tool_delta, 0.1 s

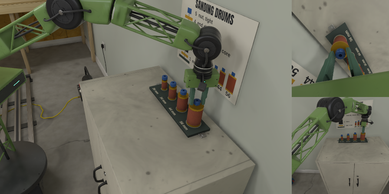R 196 549 713, 0 100 0, -100 0 -8, 32. Base. Camera 656, 1 59 81, 100 -1 0

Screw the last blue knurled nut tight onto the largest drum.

R500500500500500461500 B500500500
